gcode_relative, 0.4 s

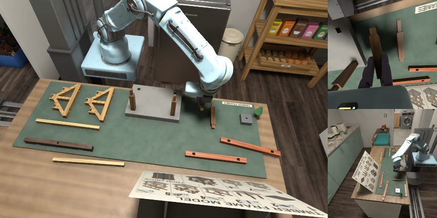R 516 -380 102, 0 18 -98, 100 -1 0, 17. Camera 396 -907 727, -3 60 -80, 99 11 4

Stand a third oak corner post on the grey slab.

G91 G1 X-19.8 Y15.5 Z24.0 A-16.0 B0.6 C0.0 S0.0
